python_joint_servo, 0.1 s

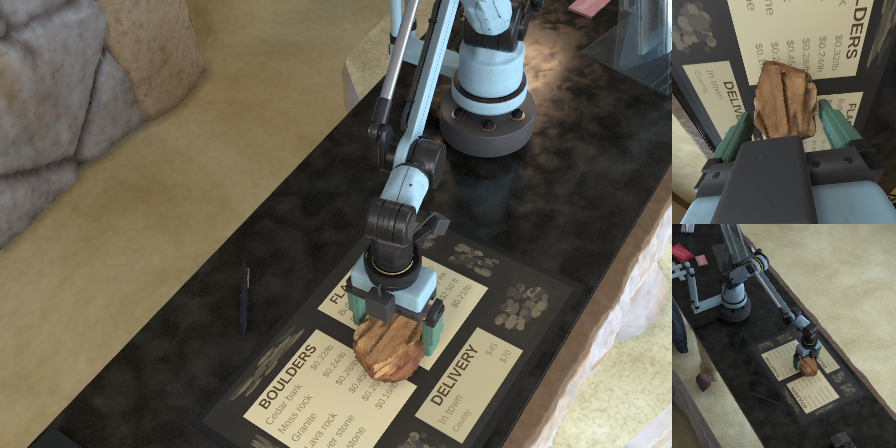R joints -13 40 121 0 90 9, 464 111 59, 0 0 -100, 8 -100 0, 94. Camera 983 463 996, -50 -42 -75, -57 82 -8
arm.servo_j([-0.233, 0.705, 2.107, 0.001, 1.569, 0.157])
arm.gripper.move(0.094)

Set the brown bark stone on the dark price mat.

arm.servo_j([-0.233, 0.620, 1.958, 0.001, 1.569, 0.157])
